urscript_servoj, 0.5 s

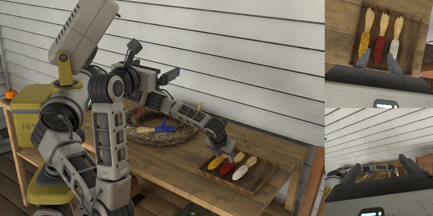R joints 59 44 14 125 -74 83 12, 336 -192 582, 48 87 -7, 87 -48 -4, 110. L joints 67 10 -75 56 -145 90 97, 607 152 86, 31 40 -87, 78 -62 -1, 50. Torso joints 473. Base. Camera 361 -1058 864, -1 91 -42, 100 1 0
servoj([1.0230, 0.7759, 0.2505, 2.1799, -1.2980, 1.4415, 0.2166]) # right
rq_move(0) # right
servoj([1.1684, 0.1765, -1.3066, 0.9813, -2.5234, 1.5659, 1.6872]) # left
rq_move(140) # left
set_torso([0.473])
set_base([0.000, 0.000, 0.0000])

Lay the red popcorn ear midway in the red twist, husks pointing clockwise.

servoj([1.0224, 0.7751, 0.2504, 2.1791, -1.2981, 1.4415, 0.2156]) # right
servoj([1.1448, 0.1586, -1.3176, 0.9372, -2.5364, 1.5208, 1.6899]) # left
set_base([0.000, 0.000, 0.0001])
